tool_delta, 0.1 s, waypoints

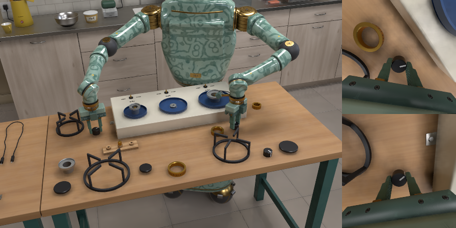R -379 921 1353, 0 100 1, 95 0 32, 34. L 257 920 1361, 0 100 0, 65 0 76, 35. Base. Camera 947, -2 53 85, 100 4 0

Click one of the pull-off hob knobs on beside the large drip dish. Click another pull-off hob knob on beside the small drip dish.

R502502477500500514490 L500500468501500501490 B500499500
